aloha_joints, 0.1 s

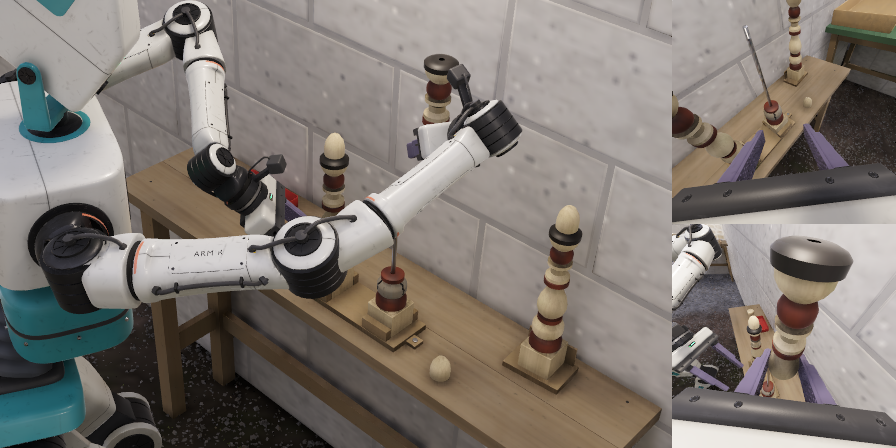R joints 101 33 -75 46 -49 88 -61, 619 -145 411, 10 80 -60, 99 -13 0, 48. L joints 105 7 -108 116 -132 72 101, 470 -83 191, 67 -26 -70, -36 -93 0, 72. Torso joints 298. Base. Camera -67 -1340 1256, 33 74 -59, 92 -39 2
[1.828, 0.125, -1.885, 2.020, -2.300, 1.248, 1.763, 0.56, 1.763, 0.572, -1.309, 0.800, -0.859, 1.535, -1.066, 0.38, 0.298, 0.000, 0.000, 0.000]

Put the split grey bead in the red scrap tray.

[1.771, 0.055, -1.910, 1.853, -2.313, 1.266, 1.793, 0.54, 1.835, 0.559, -1.313, 0.692, -0.884, 1.569, -1.028, 0.29, 0.298, 0.000, 0.000, 0.000]
